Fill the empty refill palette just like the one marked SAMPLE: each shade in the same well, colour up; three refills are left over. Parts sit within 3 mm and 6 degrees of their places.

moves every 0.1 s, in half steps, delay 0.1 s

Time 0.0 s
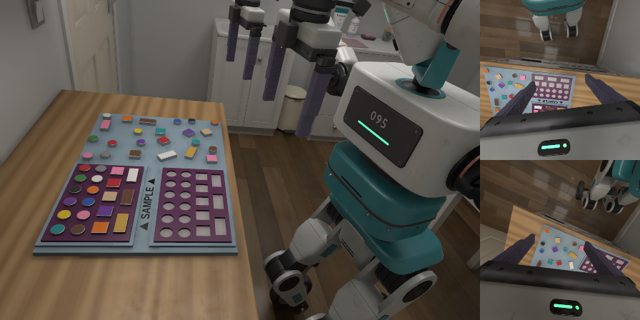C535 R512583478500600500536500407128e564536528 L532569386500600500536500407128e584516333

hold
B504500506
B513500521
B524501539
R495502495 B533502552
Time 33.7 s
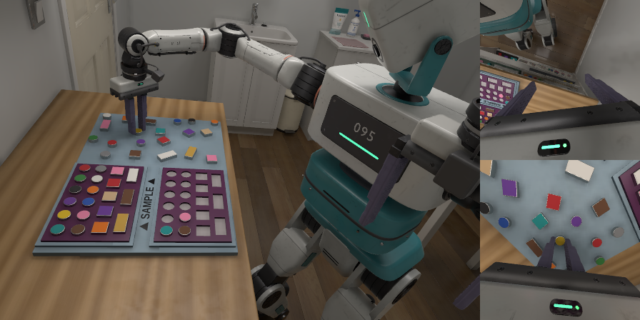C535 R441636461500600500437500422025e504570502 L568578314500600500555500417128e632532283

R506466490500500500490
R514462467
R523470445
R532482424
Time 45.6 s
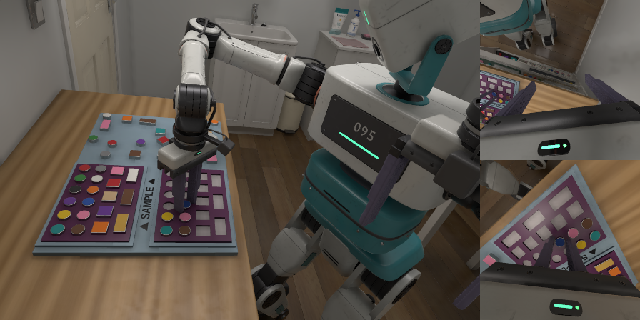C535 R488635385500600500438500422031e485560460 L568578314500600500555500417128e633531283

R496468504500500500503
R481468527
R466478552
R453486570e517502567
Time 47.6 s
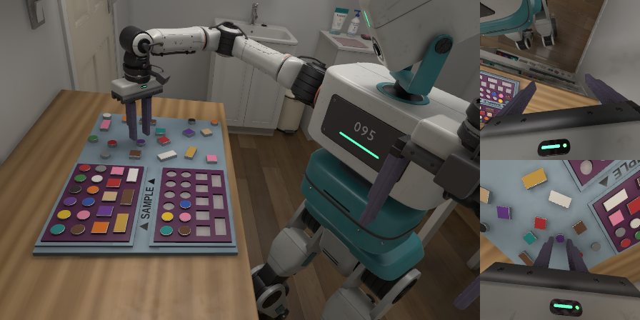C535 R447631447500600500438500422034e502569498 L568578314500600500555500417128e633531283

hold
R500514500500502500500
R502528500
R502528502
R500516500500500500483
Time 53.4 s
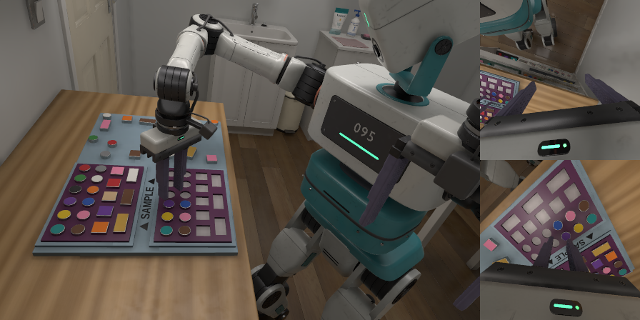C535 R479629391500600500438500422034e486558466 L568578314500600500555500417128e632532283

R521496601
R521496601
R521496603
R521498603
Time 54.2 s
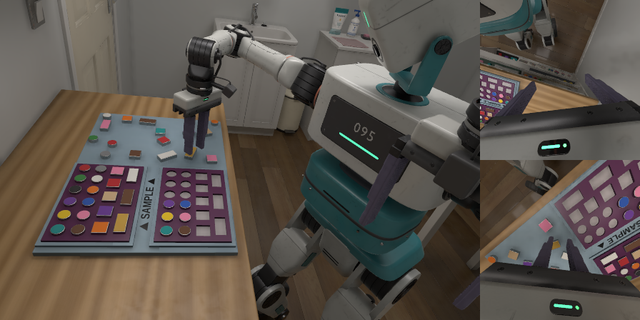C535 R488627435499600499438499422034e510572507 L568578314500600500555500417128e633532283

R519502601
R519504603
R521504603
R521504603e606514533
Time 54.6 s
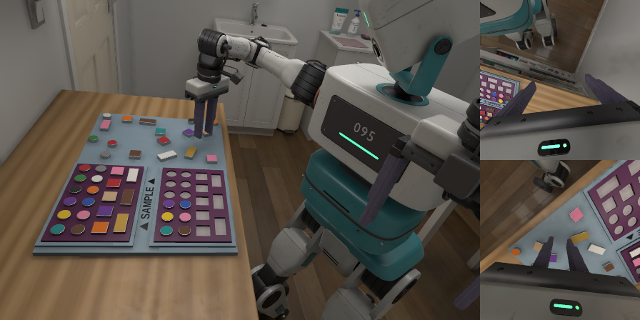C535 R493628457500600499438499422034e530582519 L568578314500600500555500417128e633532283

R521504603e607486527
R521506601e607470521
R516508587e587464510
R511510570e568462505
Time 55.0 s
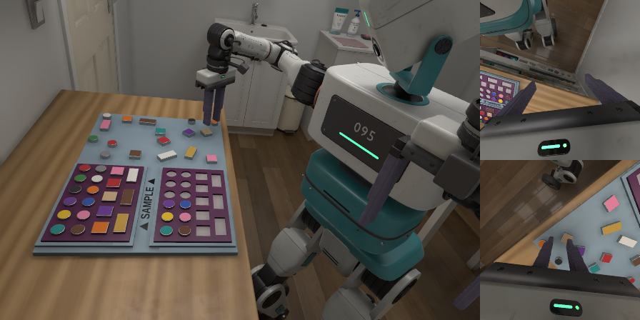C535 R497629479500600499438499422034e554582525 L568578314500600500555500417128e633532283

R508510544e544470502
R505508522e522480499
R500506510e508488500
hold
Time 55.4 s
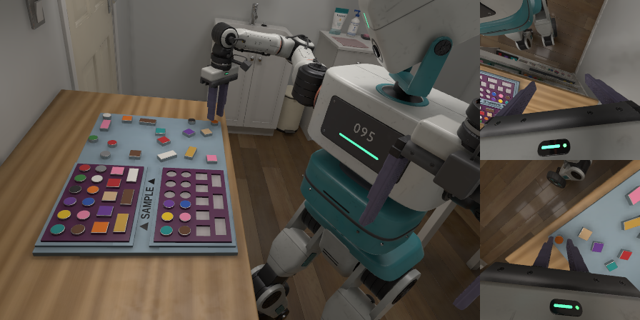C535 R499631489500600500438500422034e564575525 L568578314500600500555500417128e632532283

hold
hold
R500514500
R500528500500502500500
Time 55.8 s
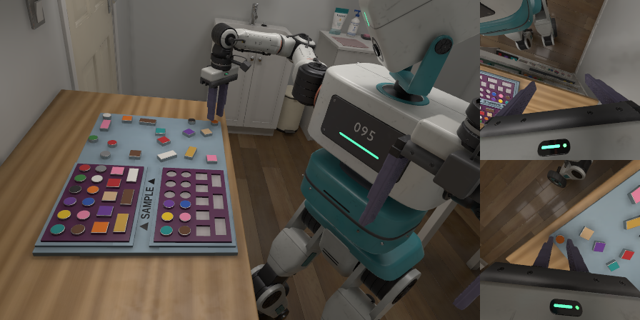C535 R499631490500600500438500422034e565575525 L568578314500600500555500417128e632531283

R500526500
R500516500500500500483
hold
hold
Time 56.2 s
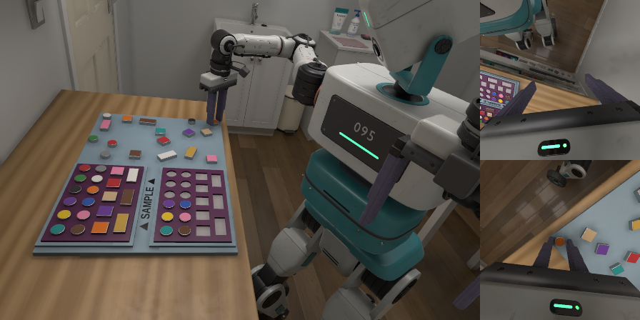C535 R499636490500600500437500422034e565574525 L568578314500600500555500417128e633531283

hold
hold
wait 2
R500482496500498500490
R499466488
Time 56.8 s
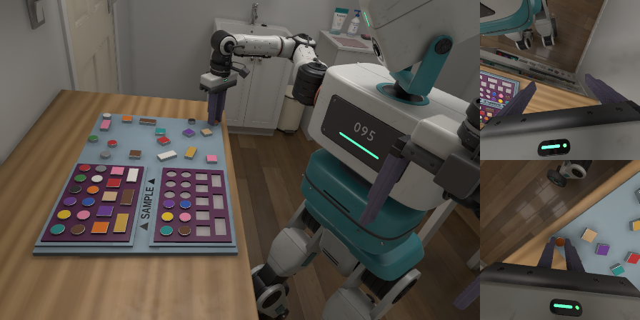C535 R499636490500600500437500422025e565574525 L568578314500600500555500417128e633531283

R496464464500500500500e470502503
R491470438e446502503
R488482416e426500500
R487492402
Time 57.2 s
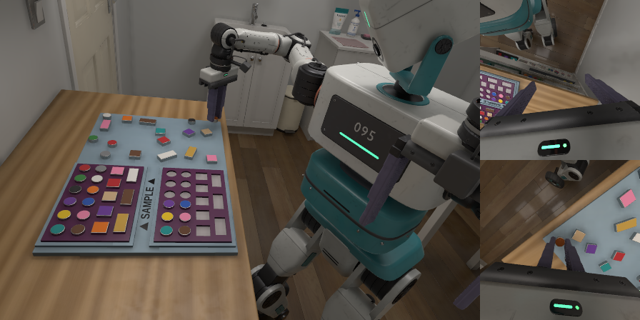C535 R499630485500600500438500422024e559574525 L568578314500600500555500417128e633531283

R487496398
R487496398
R487496396
R487498397
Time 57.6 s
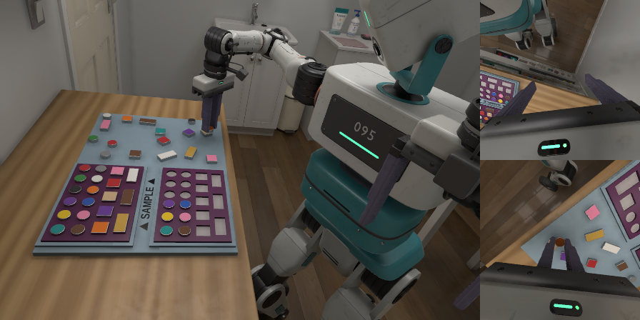C535 R496628461500600501438501422024e537573522 L568578314500600500555500417128e633531283

R487500398
R485500399
R485500397
R487502397
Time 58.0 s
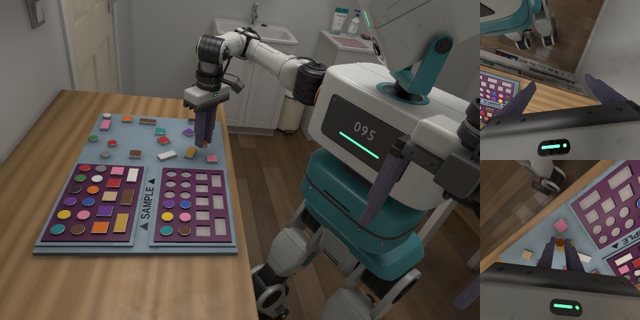C535 R493627441500600501438501422024e513573509 L568578314500600500555500417128e633531283

R487502398
R487504400e432502411
R487506398e440500409
R485506401e450500408
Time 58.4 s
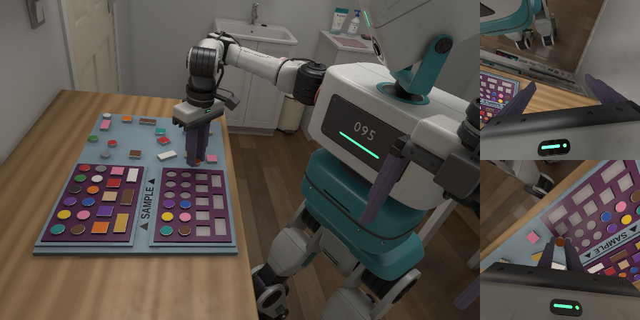C535 R490628419500600501438501422024e495574489 L568578314500600500555500417128e633531283

R488508414
R493512434
R494518460
R497522482
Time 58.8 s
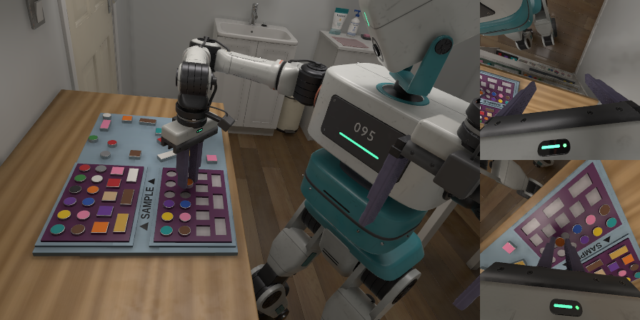C535 R488630398500600501438501422024e486575471 L568578314500600500555500417128e632531283

R500514494
R500504500
hold
hold
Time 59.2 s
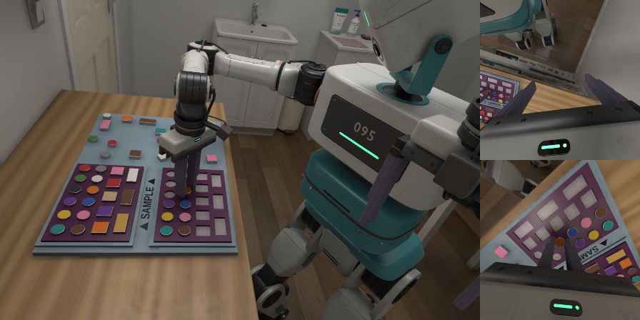C535 R487633395500600500438500422024e486576469 L568578314500600500555500417128e632531283

R500508500
R500514500
R500512500
hold
hold
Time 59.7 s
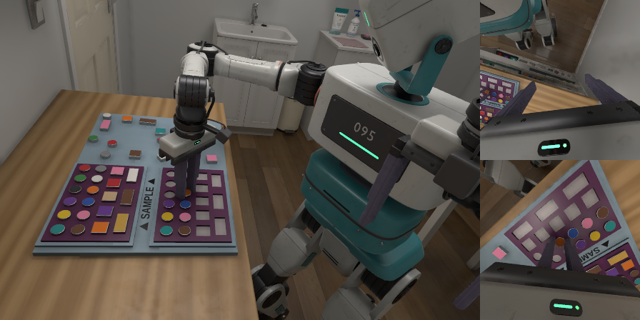C535 R487635395500600500438500422024e486577470 L568578314500600500555500417128e633531283

hold
R500500500500500500510
R500500500500500500506
hold
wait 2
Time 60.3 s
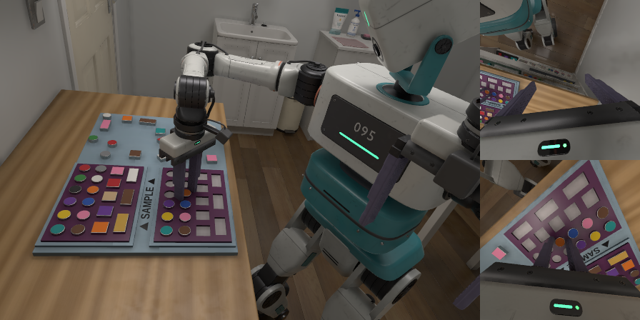C535 R487635395500600500438500422030e486577470 L568578314500600500555500417128e633531283

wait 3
R500482500
R498468506500500500504
R497468530
R495478558
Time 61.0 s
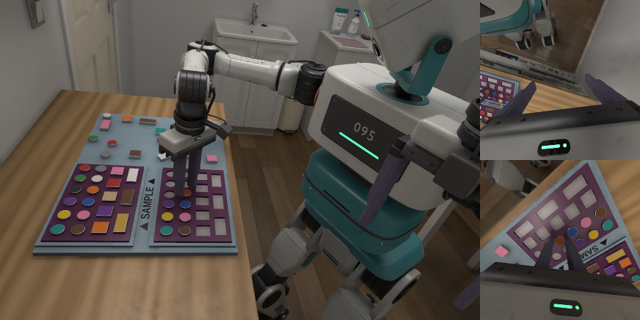C535 R487632396500600500438500422030e486576470 L568578314500600500555500417128e633531283

R494486580
R493492594
R493496600
R493496600
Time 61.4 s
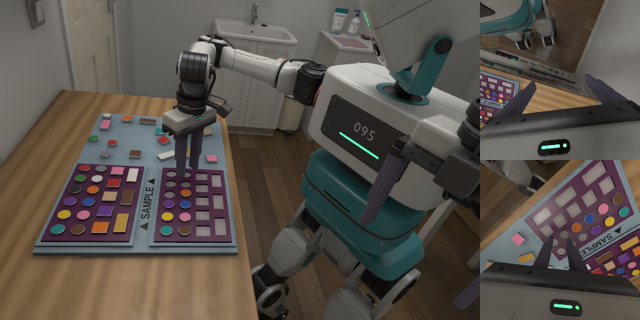C535 R486628412500600500438499422034e492575486 L568578314500600500555500417128e633532283

R493496600
R491498601
R491500601
R491500599
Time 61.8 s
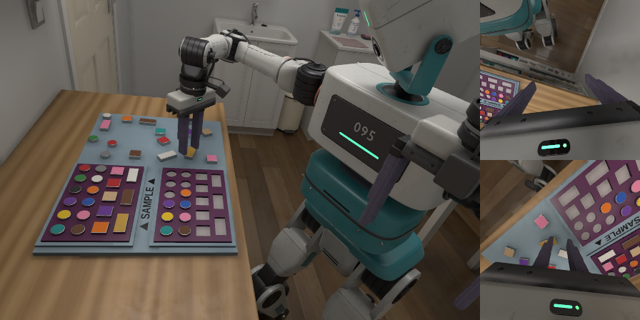C535 R484627434500600499438499422034e507574504 L568578314500600500555500417128e633532283

R493500598
R493502600e576500548
R493504600
R491504599
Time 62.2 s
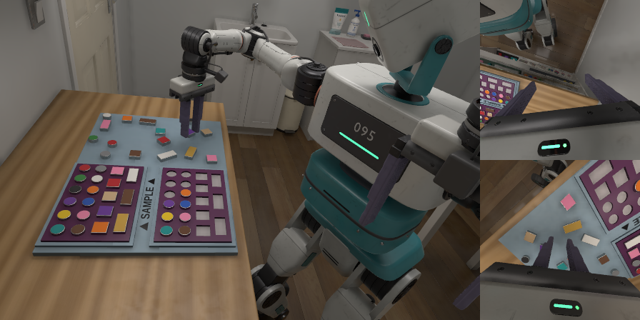C535 R482627456500600500438500422034e525573517 L568578314500600500555500417128e633532283

R491504601
R493506598
R494510584e547502514
R493512564
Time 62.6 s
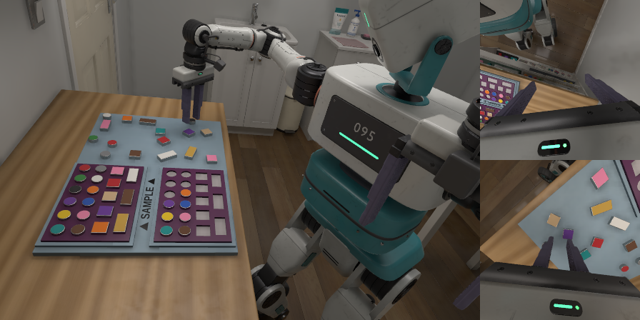C535 R481628475500600499438500422034e540572522 L568578314500600500555500417128e633532283

R496510540
R499510522
R498506510
hold
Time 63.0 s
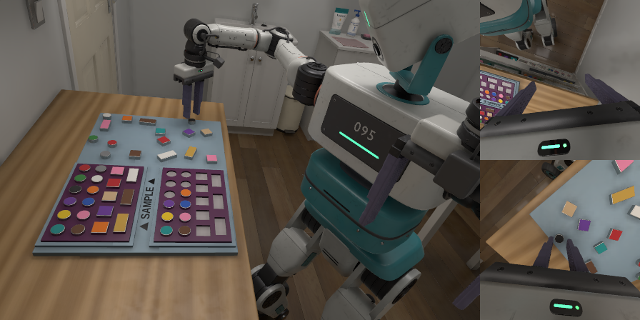C535 R480631487500600500438500422034e545572524 L568578314500600500555500417128e633531283

hold
hold
R500514498
R500528500500502500500
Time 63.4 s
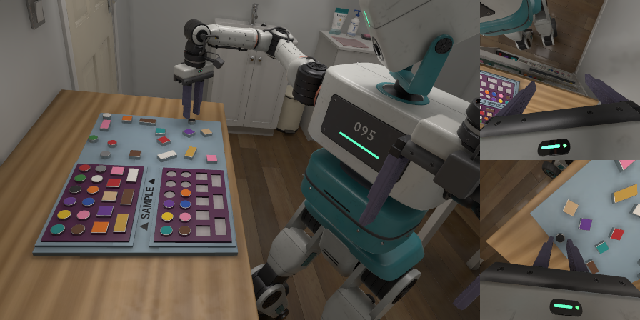C535 R479631488500600500438500422034e545572524 L568578314500600500555500417128e633531283

R502526500
R500516500500500500483
hold
hold
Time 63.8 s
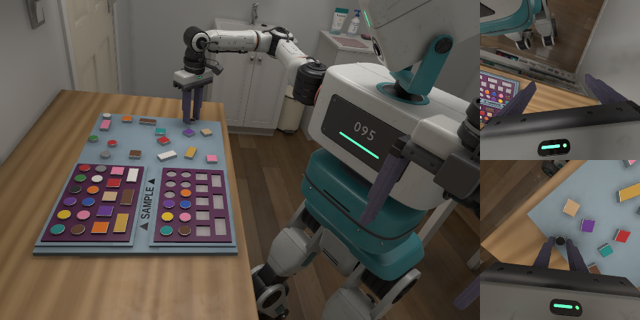C535 R480636488500600500437500422034e545572524 L568578314500600500555500417128e633531283

hold
hold
hold
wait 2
R500482496500498500490
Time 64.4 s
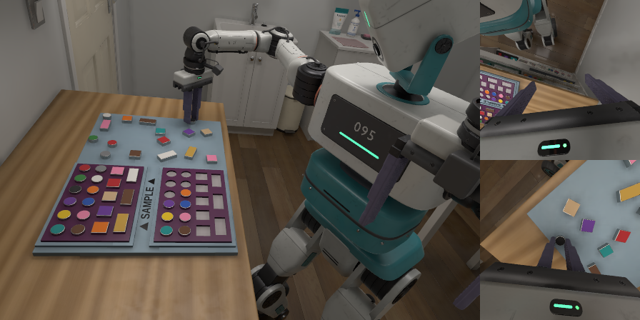C535 R479636488500600500437500422025e545572524 L568578314500600500555500417128e633531283

R501466488
R500464466500500500500
R499470440e462510492
R496482418
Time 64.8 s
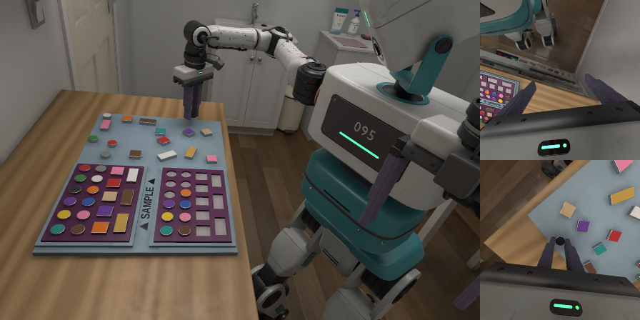C535 R480631484500600500438500422024e543572523 L568578314500600500555500417128e633531283

R495490404
R499496400
R499498398
R497498398
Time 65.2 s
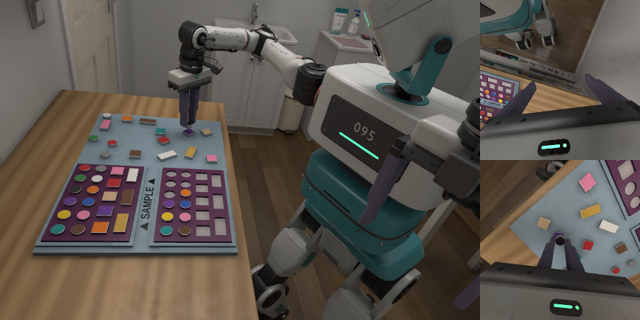C535 R479628468500600501438501422024e529573519 L568578314500600500555500417128e632531283

R497498400
R497498400
R495498400
R495500400
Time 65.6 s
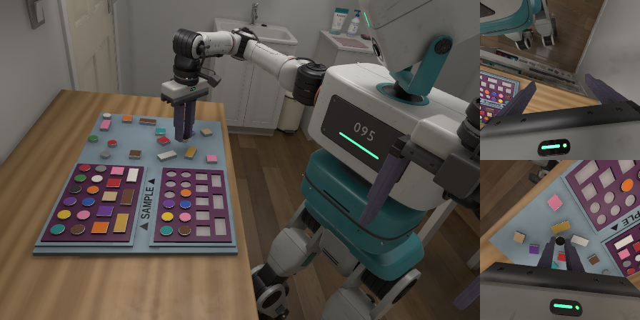C535 R478627443500600501438501422024e512574508 L568578314500600500555500417128e632531283

R497502400
R497504400e438500425
R497504400e444498421
R497504400e450498416
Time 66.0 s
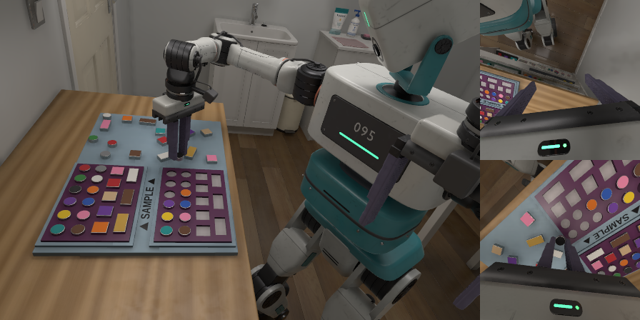C535 R478628421500600501438501422024e496575492 L568578314500600500555500417128e632531283

R497506402
R498508416
R499514436
R498520462
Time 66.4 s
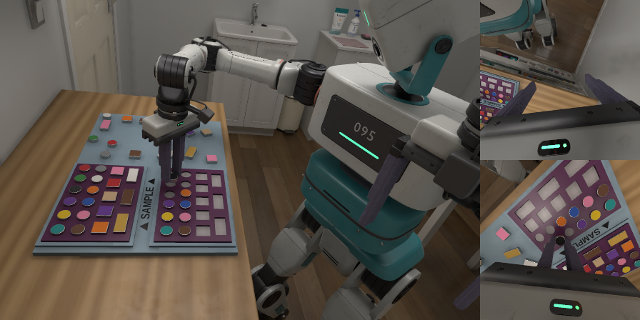C535 R477629400500600501438501422024e487575473 L568578314500600500555500417128e632531283

R499522482
R500514494
hold
hold
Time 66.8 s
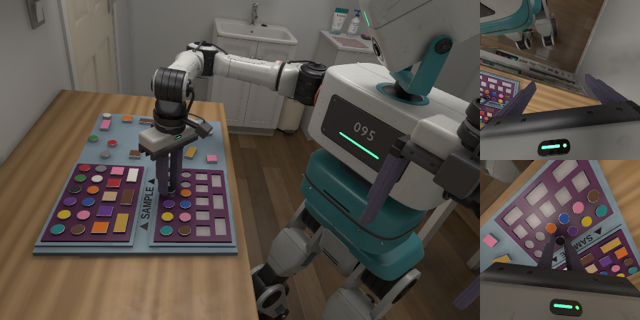C535 R477633395500600500438500422024e485576468 L568578314500600500555500417128e632531283

hold
R500508500
R500514500
R500512500
hold
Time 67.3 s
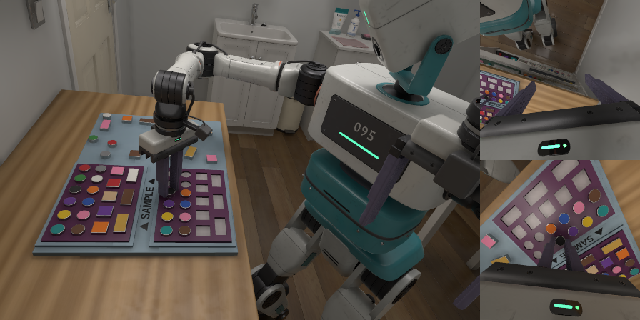C535 R477634395500600500438500422024e485577469 L568578314500600500555500417128e633531283

hold
R500500500500500500510
R500500500500500500506
hold
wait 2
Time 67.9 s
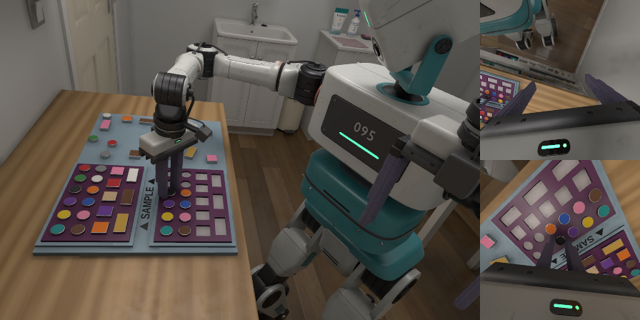C535 R477635395500600500438500422031e485577469 L568578314500600500555500417128e633531283

hold
R500482500
R496468504500500500504
R481468525
R464478548
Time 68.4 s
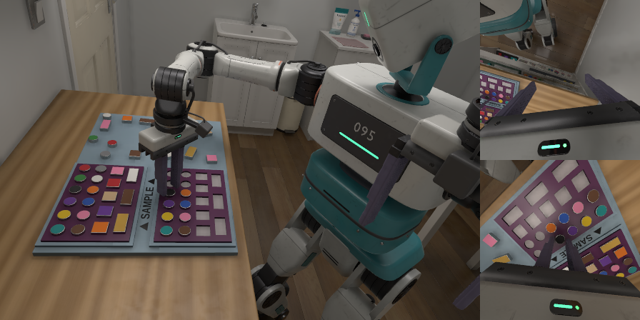C535 R477632395500600500438500422030e485576469 L568578314500600500555500417128e633531283

R449486566
R442492577
R438496579
R438498579
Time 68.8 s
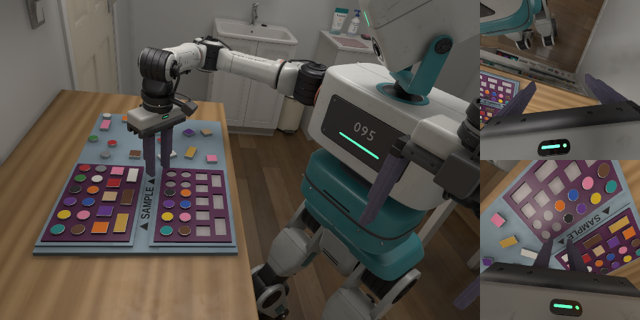C535 R467628408500600500438500422034e489575479 L568578314500600500555500417128e633531283

R438498581
R438498581
R438498581
R438498579
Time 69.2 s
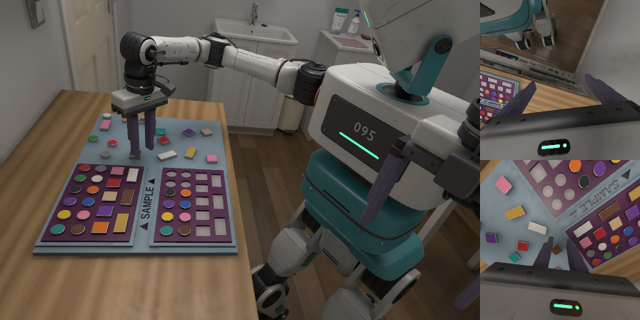C535 R453627426500600500438500422034e493575487 L568578314500600500555500417128e633531283

R438500579e511492518
R438502581
R438502579
R438502579
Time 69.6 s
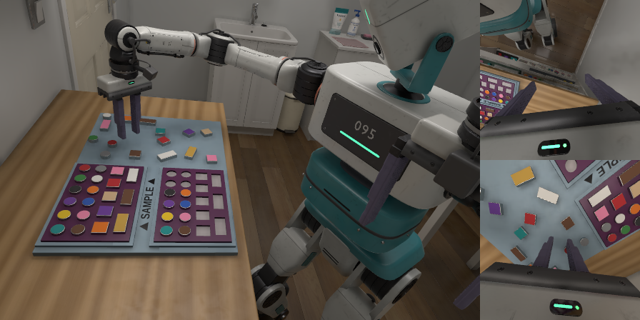C535 R439627443501600500438500422034e496574491 L568578314500600500555500417128e633531282

R438502579
R438504579
R438504579
R438504577
